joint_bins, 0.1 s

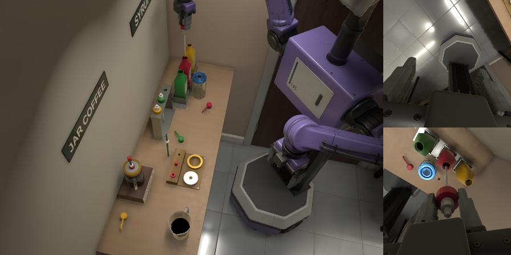R joints 167 10 -48 100 25 -76 -36, 353 -557 400, 0 0 -100, 12 -99 0, 35. L joints 156 51 44 118 96 102 -163, 409 224 410, 0 0 -100, 0 -100 0, 94. Torso joints 821. Base. Camera 872 484 1280, -27 -50 -82, -89 46 1

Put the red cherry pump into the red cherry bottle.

121 129 127 134 129 141 92 67 128 128 128 128 128 128 128 255 128 128 128 128
